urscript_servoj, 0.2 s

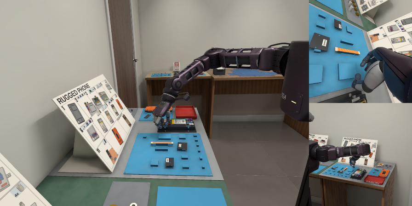R joints 92 45 -113 91 104 -32 -19, 542 -118 44, 0 1 -100, 55 84 1, 11, tips 15 23 90, 14 57 92, 5 36 63, -8 34 56, -18 33 50. Torso joints 616. Base. Camera 432 606 411, 18 -93 -32, -98 -18 -4
servoj([1.5984, 0.7774, -1.9758, 1.5843, 1.8075, -0.5520, -0.3396])
rq_move(219)
set_thumb([0.015, 0.023, 0.090])
set_index([0.014, 0.057, 0.092])
set_middle([0.005, 0.036, 0.063])
set_ring([-0.008, 0.034, 0.056])
set_little([-0.018, 0.033, 0.050])
set_torso([0.616])
set_base([0.000, 0.000, 0.0000])

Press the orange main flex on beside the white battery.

servoj([1.5105, 0.6921, -1.8408, 1.4297, 1.9819, -0.6969, -0.6794])
rq_move(218)
set_thumb([0.015, 0.022, 0.090])
set_index([0.014, 0.057, 0.091])
set_little([-0.018, 0.032, 0.050])
